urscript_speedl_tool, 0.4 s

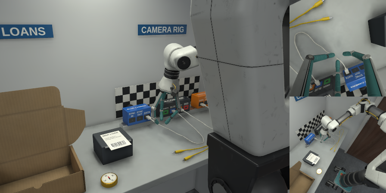R 79 403 842, -13 99 11, -91 -16 38, 28, tips 0 -18 200, 23 13 199, -14 8 199. Base. Camera 481, 0 33 94, 100 -1 0

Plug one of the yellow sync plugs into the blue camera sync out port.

speedl(in_tool([0.068, -0.078, -0.006, 0.16, 0.10, -0.64]), a=5)
rq_move(215)
set_thumb([0.000, 0.000, 0.000])
set_index([0.000, 0.000, 0.000])
set_middle([0.000, 0.000, 0.000])
set_base([0.000, 0.000, 0.000])
